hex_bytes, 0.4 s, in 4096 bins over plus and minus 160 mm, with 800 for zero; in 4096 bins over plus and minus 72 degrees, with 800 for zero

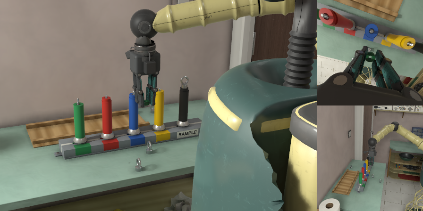R -32 532 1349, 1 100 0, 92 -1 39, 23. Base. Camera 709, 1 38 92, 100 -2 0

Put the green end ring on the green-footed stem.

9693BC640800800800FF2800800800
